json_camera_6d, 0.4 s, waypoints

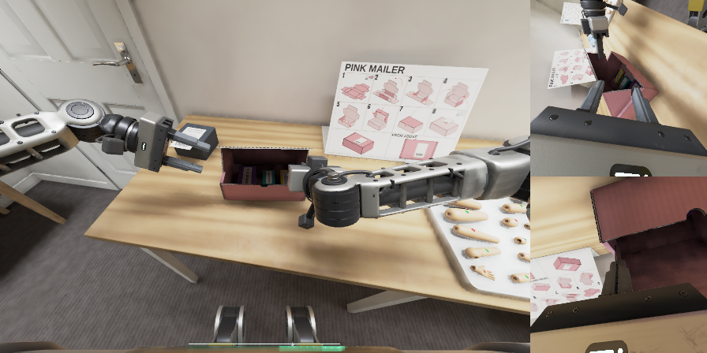R 105 -24 460, 1 -29 96, -100 -3 0, 2. L -148 -43 407, 88 29 37, -44 77 46, 50. Base. Head 0 49. Camera 1246, 0 -66 -75
{"right": {"position": [0.105, -0.024, 0.460], "rotation": [-0.030, 0.957, 0.287, -1.000, -0.031, -0.002], "gripper": 0.002}, "left": {"position": [-0.148, -0.043, 0.407], "rotation": [0.151, 0.573, -0.806, -0.444, 0.768, 0.462], "gripper": 0.050}, "base": [0.000, 0.000, 0.000], "head": [0.001, 0.849]}

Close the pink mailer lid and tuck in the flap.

{"right": {"position": [0.105, -0.023, 0.461], "rotation": [-0.033, 0.960, 0.278, -0.999, -0.033, -0.004], "gripper": 0.000}, "left": {"position": [-0.138, -0.055, 0.392], "rotation": [-0.075, 0.302, -0.950, -0.153, 0.938, 0.310], "gripper": 0.050}, "base": [0.000, 0.000, 0.000], "head": [0.001, 0.849]}
